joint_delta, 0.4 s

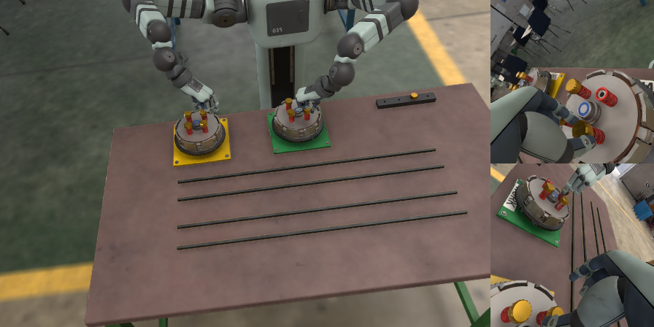R joints 160 67 27 110 49 -36 -101, 434 -305 158, -1 0 -100, 50 87 0, 35, tips 12 6 105, 12 72 106, 5 36 62, -9 34 55. L joints 112 21 71 87 48 -47 -123, 455 7 117, -1 0 -100, 44 90 0, 10, tips 16 -24 104, 13 -54 105, 5 -38 52, -8 -36 47. Torso joints 662. Base. Camera 1397 -192 1052, -63 -1 -78, 9 99 -9

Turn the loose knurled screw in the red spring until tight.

R502501500501501500499501t500500500i500500500m500500499r500500499 L488561554589493640678502t500501500i500498500m500500500r500501501 B500500500
